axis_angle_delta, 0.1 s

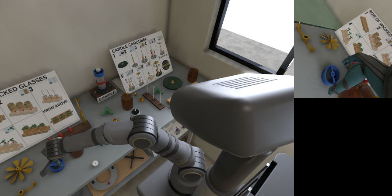R 471 407 64, 0 -2 -100, 95 30 -1, 75, tips 13 -4 105, 18 83 105, 3 83 106. Base. Camera -68 330 816, 54 -46 -71, -64 -77 0

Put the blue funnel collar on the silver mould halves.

position: 0.4 0.6 -1.0; rotation: 0.48 -0.08 0.87 1.8; gripper: 7.5; thumb: 0.0 -0.1 0.0; index: 0.0 0.0 0.0; middle: 0.0 0.0 0.0
base: 0.0 0.0 0.0
